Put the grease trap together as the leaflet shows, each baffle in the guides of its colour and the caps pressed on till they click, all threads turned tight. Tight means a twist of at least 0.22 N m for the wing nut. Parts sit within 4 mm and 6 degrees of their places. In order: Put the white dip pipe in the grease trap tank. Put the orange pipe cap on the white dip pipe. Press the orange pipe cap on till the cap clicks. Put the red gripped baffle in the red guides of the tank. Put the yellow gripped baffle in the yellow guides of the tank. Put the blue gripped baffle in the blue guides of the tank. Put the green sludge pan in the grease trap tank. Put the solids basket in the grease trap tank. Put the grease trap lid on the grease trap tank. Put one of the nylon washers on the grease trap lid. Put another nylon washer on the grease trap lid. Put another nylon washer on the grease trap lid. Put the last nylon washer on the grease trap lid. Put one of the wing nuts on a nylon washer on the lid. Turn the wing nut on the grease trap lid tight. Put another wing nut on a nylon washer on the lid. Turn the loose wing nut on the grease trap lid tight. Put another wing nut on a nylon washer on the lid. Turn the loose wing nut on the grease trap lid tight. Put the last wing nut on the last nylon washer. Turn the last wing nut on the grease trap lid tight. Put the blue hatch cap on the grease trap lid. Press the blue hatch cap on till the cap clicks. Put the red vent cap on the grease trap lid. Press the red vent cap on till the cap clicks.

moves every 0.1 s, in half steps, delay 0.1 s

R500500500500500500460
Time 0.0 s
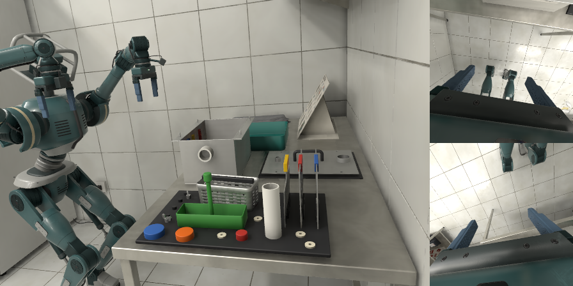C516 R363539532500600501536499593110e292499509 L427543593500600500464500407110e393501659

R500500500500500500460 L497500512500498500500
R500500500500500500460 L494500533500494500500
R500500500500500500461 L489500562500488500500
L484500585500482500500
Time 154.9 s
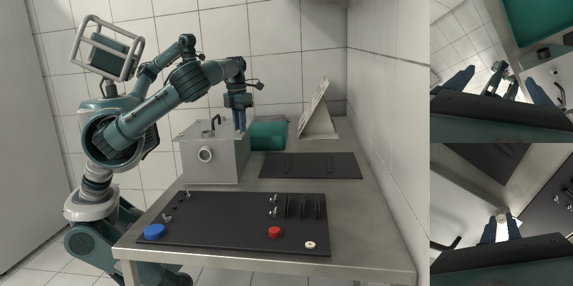C516 R517570527500600500551500414022e484517459 L472543630500600500560500420110e414521666

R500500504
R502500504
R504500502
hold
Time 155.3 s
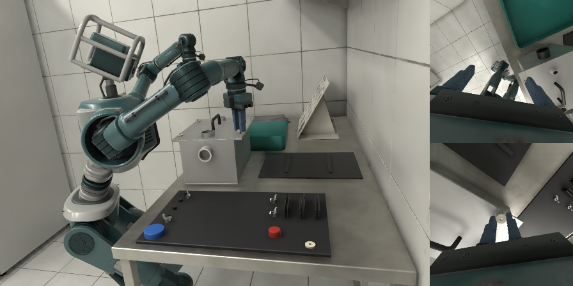C516 R517570527500600500551500414022e484517460 L472543630501600500560500420110e414520666

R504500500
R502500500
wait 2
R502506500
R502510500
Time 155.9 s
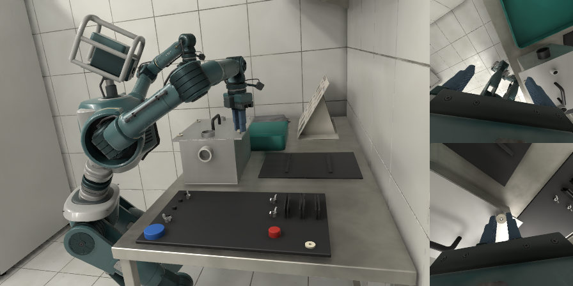C516 R517570527500600500551500414022e484518460 L472543630501600500560500420110e414520666

R502514500
R502512500500500500510
R502508500500500500509
R502504500
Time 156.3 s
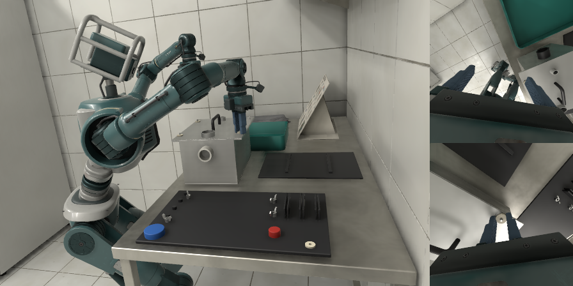C516 R517572527500600500551500414024e484518459 L472543630501600500560500420110e414520666

hold
hold
hold
R502476498
R503456488500504500510
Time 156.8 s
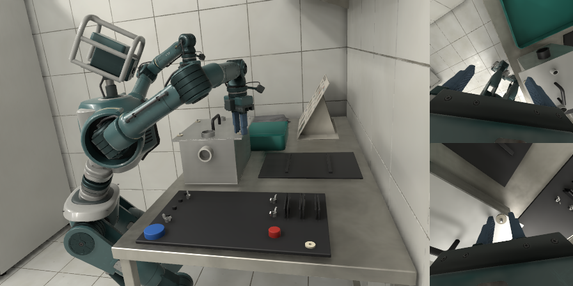C516 R517572527499600500551500414031e484518459 L472543630501600500560500420110e414521666

R511458454500516500500
R520480417500526500500
R528508394500532500500e471512429
R529532388500534500500e469520427
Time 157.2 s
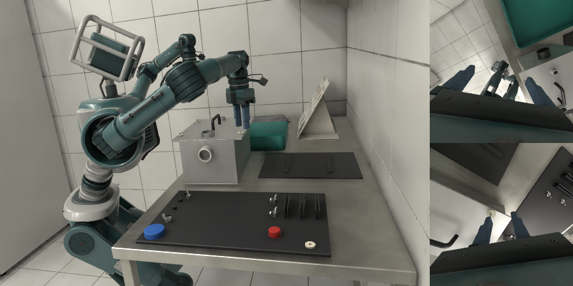C516 R519565518500600500542500409041e481517454 L472543631501600500560500420110e414521666

R529542388500534500500
R529542388500532500500
R529544388500532500500
R529544390498534500500
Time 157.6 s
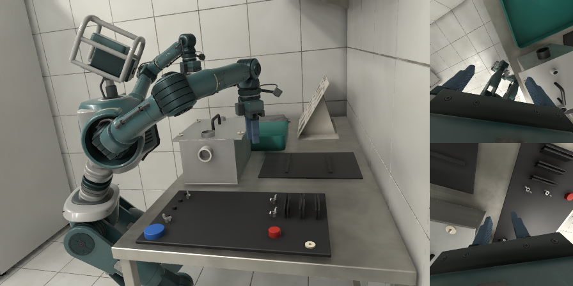C516 R526574492499600501516501401041e474525435 L472543630501600500560500420110e414521666

R529544390498534500500
R529542388500534500500e473526459
R527542390500532500500
R529542388498532500500
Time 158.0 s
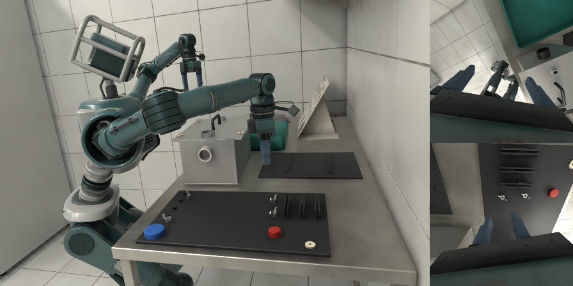C516 R531583468499600501492500400041e468531427 L472543630501600500560500420110e414520666

R529544388498532500500
R529542390500532498500
R527542390500534498500
R527542390498534500500
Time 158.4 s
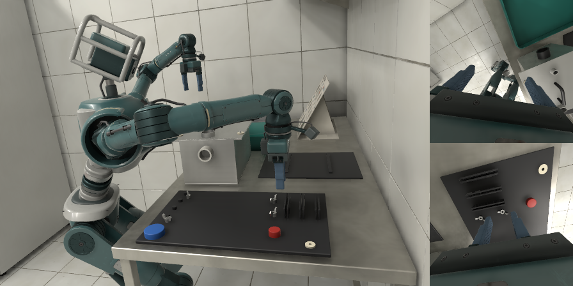C516 R536591448499600500471500404041e466536423 L472543630501600500560500420110e414520666

R529544388498534500500
R529542392500532500500e517516510
R524534411500526500500e520512514
R519522437498518498500
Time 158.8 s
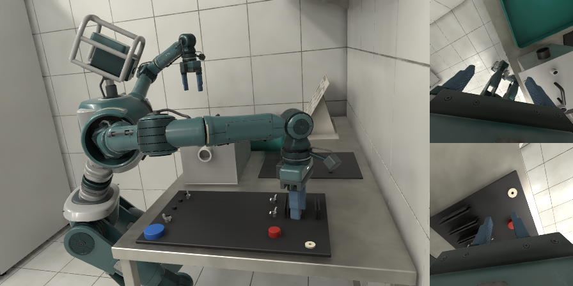C516 R542601422499600500447500415041e468541424 L472543630501600500560500420110e414521666

R512512462498510498500
R506506481500506498500
R503504492
hold
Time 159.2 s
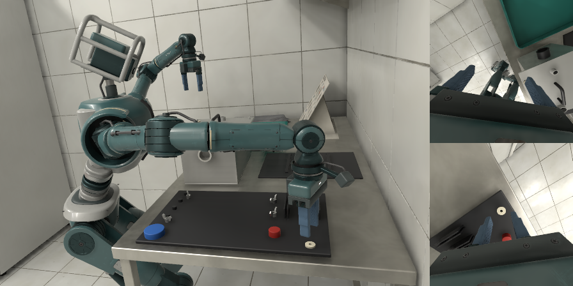C516 R544603415499600500441499419041e470542425 L472543630501600500560500420110e414520666

hold
hold
hold
R500522502
R500544504
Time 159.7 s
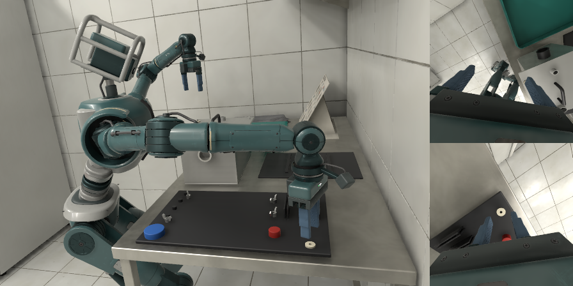C516 R544604414500600500441500419041e470543425 L472543630501600500560500420110e414521666

R498548502500500502500
R498536502
R500520502
R500512500
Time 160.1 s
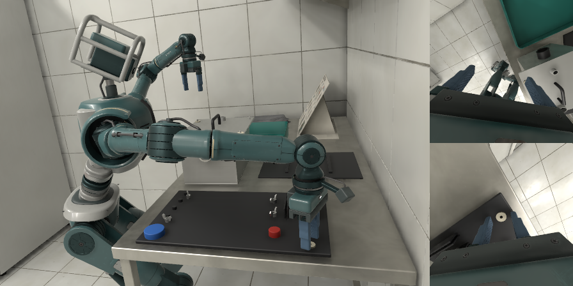C516 R544612415499600500441499419041e471546425 L472543630500600500560500420110e414521666

hold
hold
R500502500
R500502500500500500460
hold
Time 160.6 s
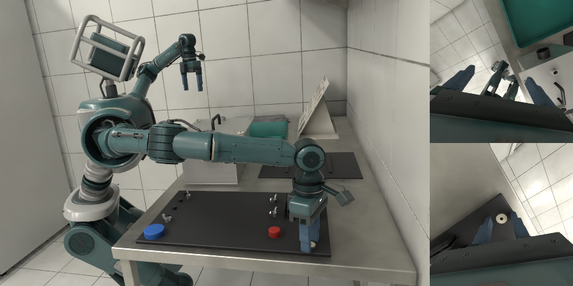C516 R544613415499600500441499419041e471546425 L472543630501600500560500420110e414521666

hold
hold
hold
hold
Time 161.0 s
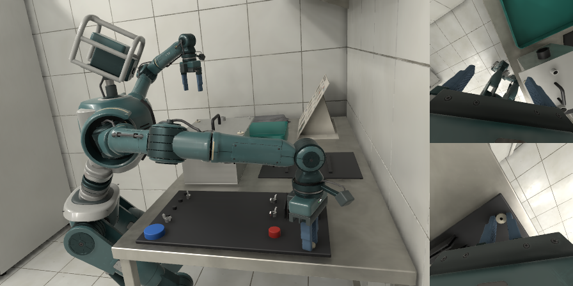C516 R544613415499600500441499419022e471546425 L472543630501600500560500420110e414521666

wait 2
R498484518500494500500
R497464541500488500500
R495448575500480500500
R490448602500476500500
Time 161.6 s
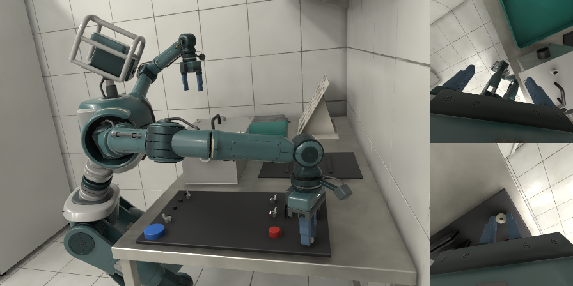C516 R544609420499600500446499416022e469543424 L472543630500600500560500420110e414521666

R488450618500472500500e499466506
R487454624500472500500
R487456624500472502500
R489458624500470502500
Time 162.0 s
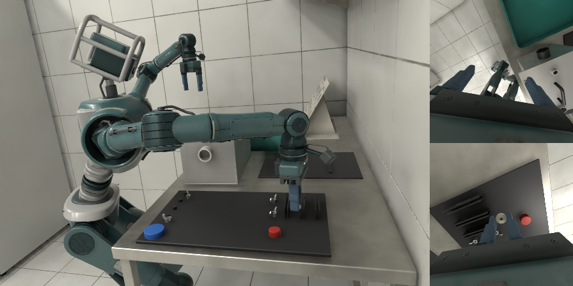C516 R542600442500600499461499408022e469538425 L472543630500600500560500420110e414520666

R489458624502470500500
R487458626502472500500
R487458624502472500500e530466549
R489460624500472502500
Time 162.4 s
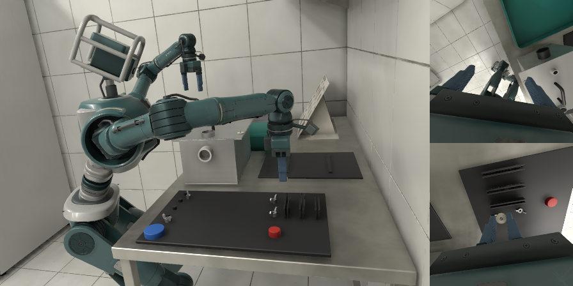C516 R540591468500600499481499402022e474533431 L472543630500600500560500420110e414520666

R489460624500472500500
R487460624500472500500
R486460622502472500500
R488458622502472502500
